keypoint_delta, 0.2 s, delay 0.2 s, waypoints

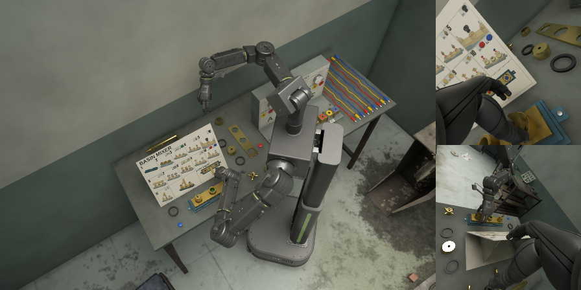R -155 1350 1068, 0 100 0, -24 0 -97, 70, tips 12 -2 105, 20 80 105, 5 80 105, -8 34 56, -18 33 49. L -96 1616 789, 0 100 0, 60 0 -80, 64, tips 15 2 104, 20 -75 105, 5 -75 105, -8 -34 55, -18 -33 50. Base. Camera 1692, -7 85 52, 100 8 0

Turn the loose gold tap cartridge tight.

R499500500503500504501500496t500499500i500500500m500501500r500501499l500500500 L480500498496499502504500496t497495501m500500500r500500500l500500499 B500500500
